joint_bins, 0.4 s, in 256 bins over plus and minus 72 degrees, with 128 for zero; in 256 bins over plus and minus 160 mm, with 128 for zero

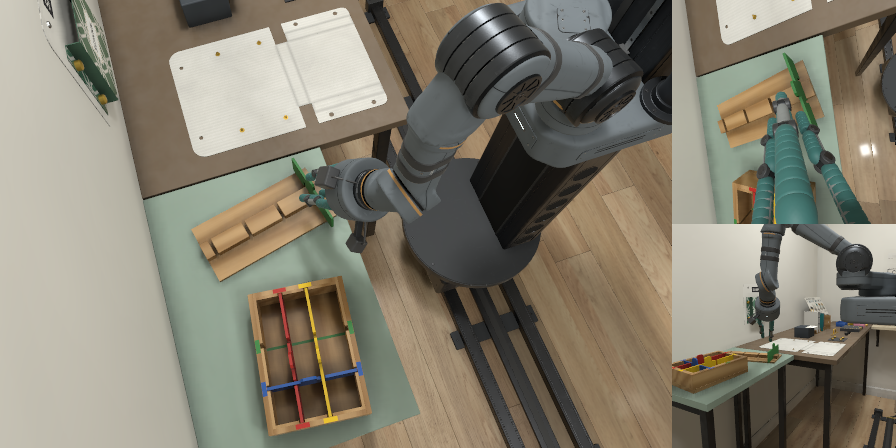R joints -67 55 45 127 90 -41 1, 509 52 124, 34 -52 -79, -86 -50 -4, 32. Torso joints 806. Base. Camera 602 475 1024, -11 -36 -93, -95 32 -1

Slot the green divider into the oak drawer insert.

139 115 133 117 166 123 116 64 128 128 128 128
